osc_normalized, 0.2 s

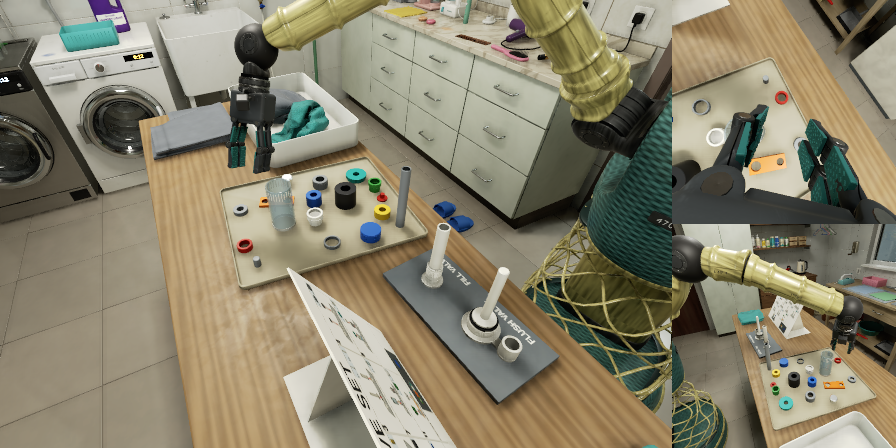R 848 -628 181, 38 22 -90, 51 -86 0, 51. Camera 1102 39 612, -43 -60 -67, -79 61 -3

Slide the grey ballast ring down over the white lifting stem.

[0.097, -0.206, -0.200, 0.033, -0.049, -0.201, 0.09]
